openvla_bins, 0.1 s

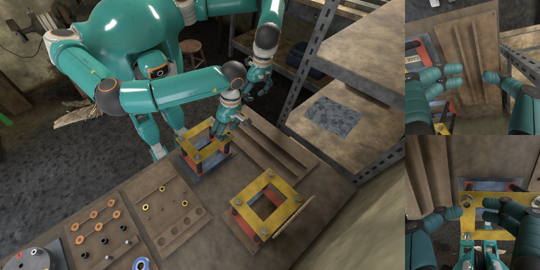R 87 -9 683, 5 60 80, -74 55 -37, 27, tips 0 -23 129, 12 22 131, -12 22 131. L 201 -146 759, 5 61 79, 92 -34 20, 27, tips 0 23 129, 12 -22 130, -12 -22 130. Base. Camera 705, -5 -60 -80

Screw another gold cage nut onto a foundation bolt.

120 136 122 126 107 99 58 128 128 128 128 128 128 128 128 128 128 128 128 128 128 128 55 128 128 128 128 128 128 128 128 128 128 128 128
